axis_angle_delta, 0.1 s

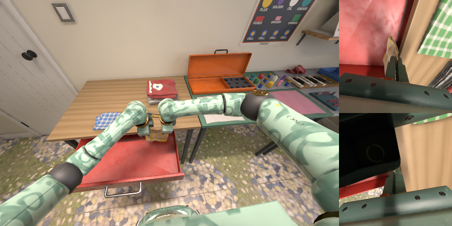R 507 -32 823, 23 9 -97, 97 -1 23, 4. L 510 56 824, 24 -10 -97, 97 -1 24, 4. Base. Head -8 48. Camera 154 -11 1347, 66 -9 -74, -14 -99 0

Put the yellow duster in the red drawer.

right position: -0.1 0.0 -1.3; rotation: 0.15 -0.99 -0.01 1.8; gripper: 0.0
left position: -0.1 0.1 -1.3; rotation: 0.17 -0.99 0.00 1.8; gripper: 0.0
base: 0.0 0.0 0.0
